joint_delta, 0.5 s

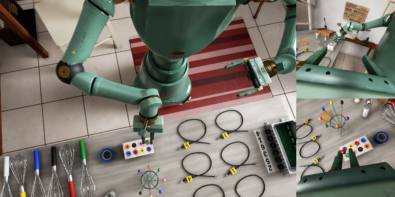R joints 65 36 -83 111 54 -96 110, 521 -141 128, 62 -3 -79, -5 -100 0, 20. L joints -30 53 10 127 -59 58 -106, 303 203 229, 29 -95 -7, -96 -29 3, 110. Torso joints 365. Camera 562 -155 956, -26 2 -97, 3 100 2

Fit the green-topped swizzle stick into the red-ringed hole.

R508508507534526463514500
